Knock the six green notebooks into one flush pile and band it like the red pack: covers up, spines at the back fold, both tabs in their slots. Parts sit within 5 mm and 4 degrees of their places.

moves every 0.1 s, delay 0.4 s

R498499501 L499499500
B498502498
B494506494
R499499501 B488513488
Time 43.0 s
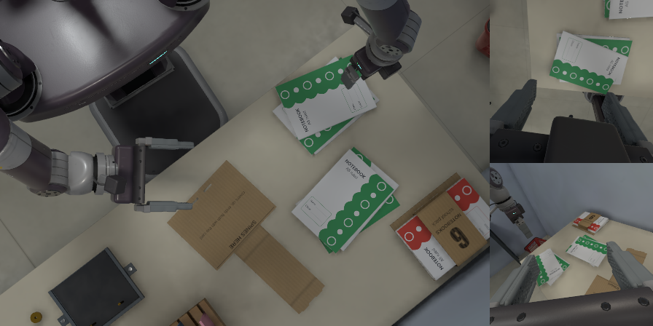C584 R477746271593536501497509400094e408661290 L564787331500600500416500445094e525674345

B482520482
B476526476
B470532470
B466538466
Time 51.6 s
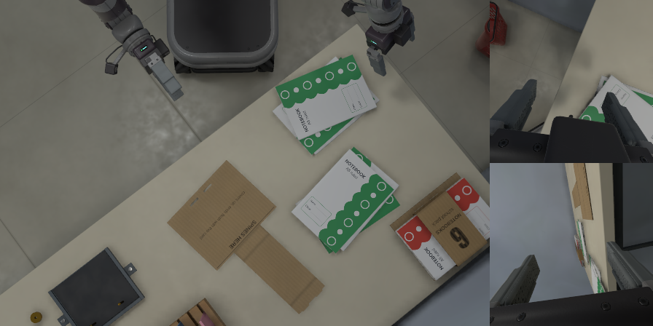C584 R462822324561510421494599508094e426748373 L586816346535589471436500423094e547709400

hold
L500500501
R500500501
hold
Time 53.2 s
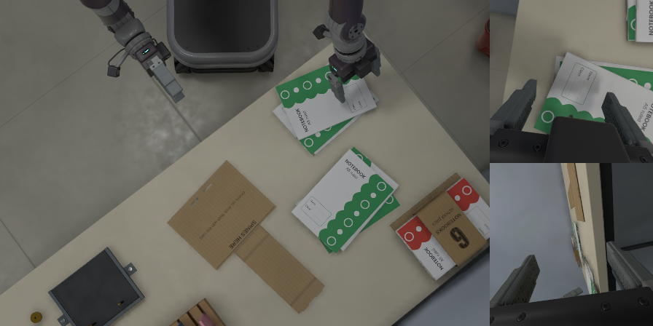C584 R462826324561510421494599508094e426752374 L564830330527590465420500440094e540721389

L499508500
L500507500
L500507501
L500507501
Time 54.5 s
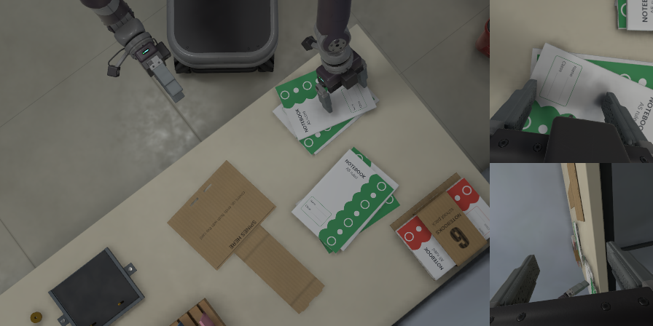C584 R462826324561510421494599508094e426752374 L560836327526589463419499441094e537727385

L454504498501496501500
L454504498501497501500
L456504498500497500500
L465504498500498500500
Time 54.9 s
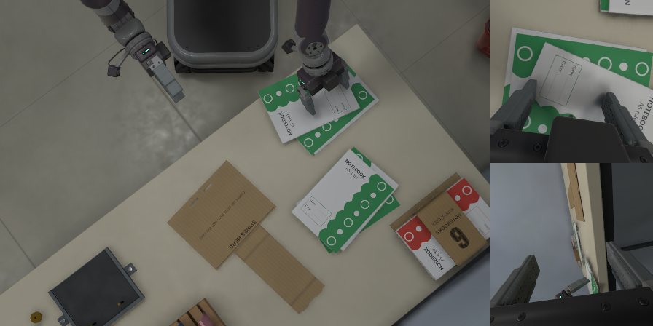C584 R462826324561510421494599508094e426752374 L548836326528589464422499437094e531726384

R501498501500500500460 L476505500501498501500
R507492503499500499460 L489504500501499501500
R514486506499500499462 L496503501
R520491510499500499500 L500498501
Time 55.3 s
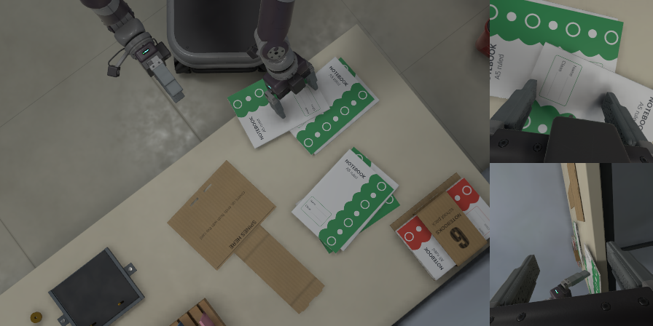C584 R461826324561510421494600508094e426752374 L528836324530589465426499433094e517728382

R523500514498500499500 L502491502
R522506515 L513479506
R522508515498500499500 L526470510
R523509516 L540473515500499500500
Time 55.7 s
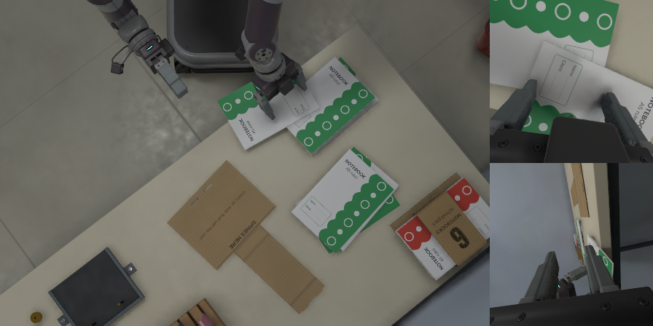C584 R467822326561509421495600507038e431749375 L525836324529589466426498433094e515728382

R523510516499500499500 L550482519500497500500
R522511515499500499500 L555491520501496500500
R522511515499500499500 L556497520501495499500
R522511515498500499500 L557500521501495499500
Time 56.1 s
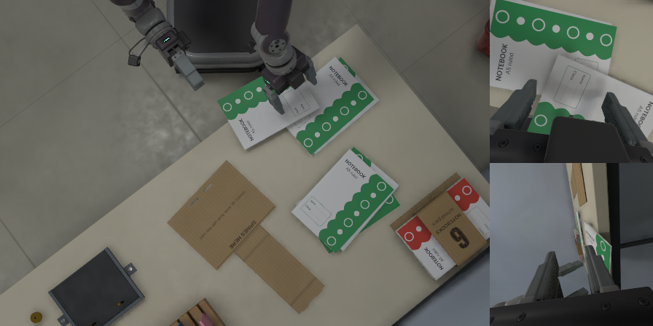C584 R476826332561506421496600505038e441754375 L535826327529589466426498432094e522720389

R522510515498500499500 L556500522500495499500
R522511515 L557500522500494499500
R522510513499500499500 L554500521500495499500
R522510504499500499500 L545500517501496499500
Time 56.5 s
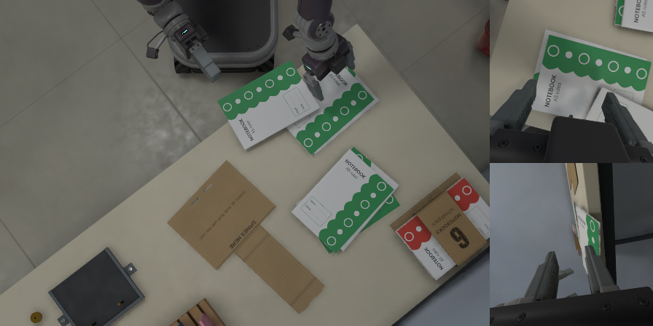C584 R486831338561503421498600503038e453761376 L558824335531589468430499428094e534717394

R521509495498500499500 L533499512501497500500
R515506490 L517499506500498500500
R508504491 L505499503500499499500
R503502495
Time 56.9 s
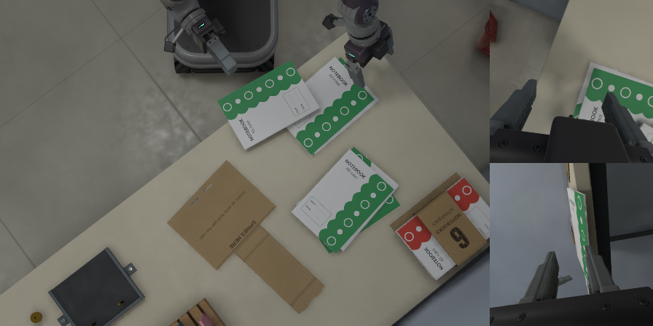C584 R496835342561501421499600501038e465767380 L580825343534589471435499424094e545717397

L499498501
R500499500
hold
hold
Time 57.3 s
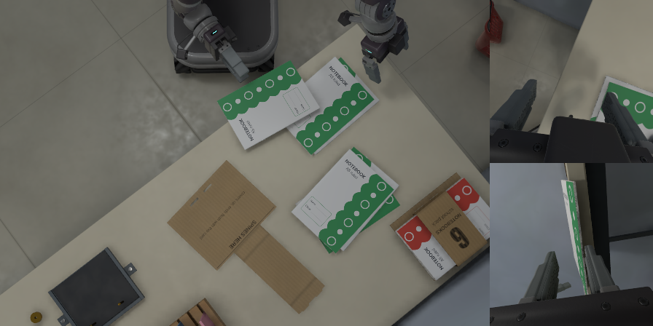C584 R500838339561500420500600500038e468770380 L585825345534589471436500423094e547717397

hold
R498499501
L498498501
hold
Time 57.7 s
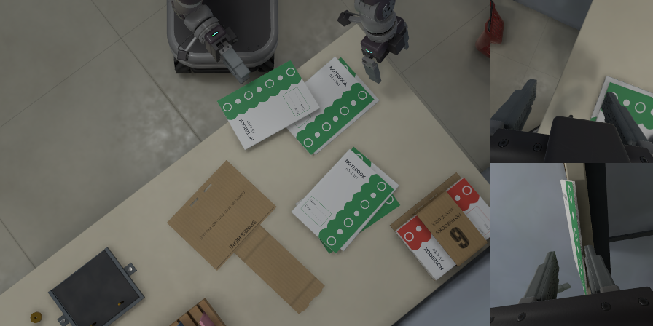C584 R501837338561500421500600500038e468769381 L585825345535589472437500423094e547717397

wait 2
R505500499500505500500
R511501498500510500500
R515501495500510500500
R515500491500508500500
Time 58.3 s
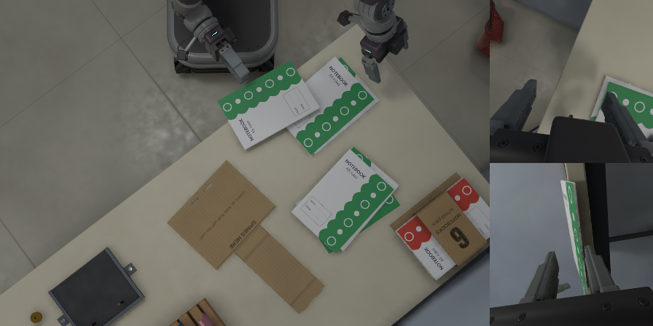C584 R501837338561500421500600500038e468769380 L585825345535589472437500423094e547717397

R511499488 L499499500
R506499489
R502499493
hold
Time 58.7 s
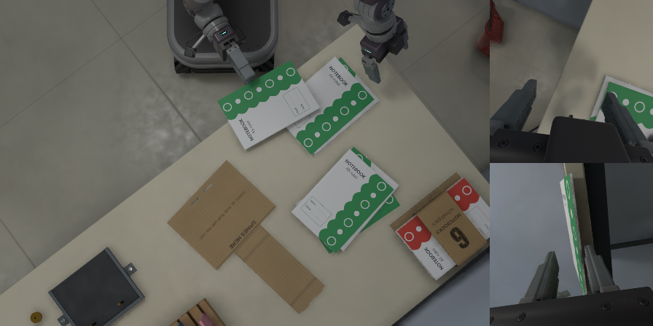C584 R506838337551500414500600500038e477770386 L585825345535589472437500423094e547717397

hold
hold
hold
R499500501500500500462
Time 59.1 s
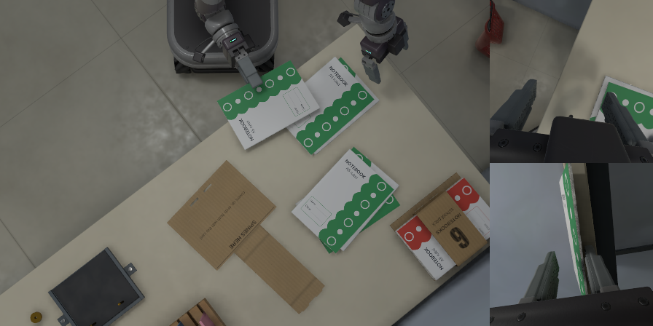C584 R508838332549500413500600500038e478770386 L585825344535589472437500423094e547717397

hold
hold
hold
hold
hold
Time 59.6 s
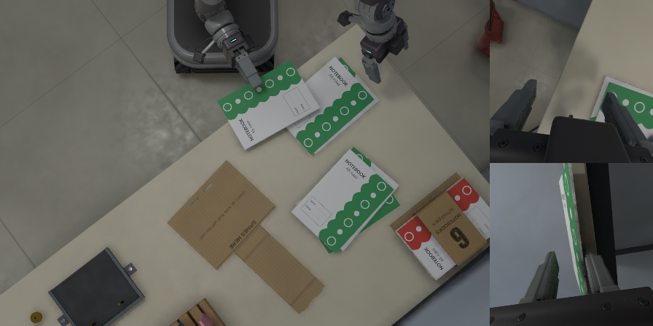C584 R508838333549500413500600500020e478770386 L585825344535589472437500423094e547717397

R498491503
R496482502
R492473492501499501500
R488468479502497501500
R484470464503496503500
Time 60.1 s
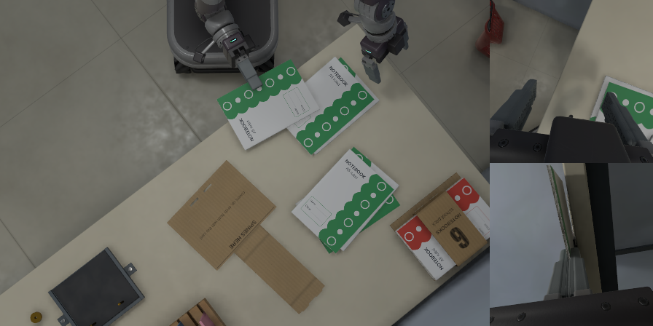C584 R508838333549500413500600500002e477769386 L585825344535589472437500423094e547717397

R482476452505495504500
R480483446506494504500
R478487445506493504500
R476493445506493505500
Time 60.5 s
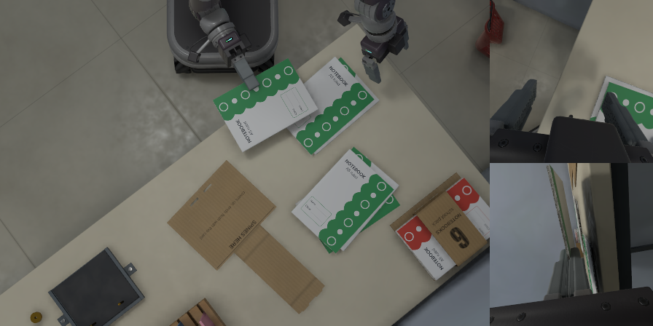C584 R505827327552504415498600503002e468755382 L585825345534589472437500423094e547717397

R475497445507493506500
R474499444507493506500
R474500444507493505500
R474504444507494505500
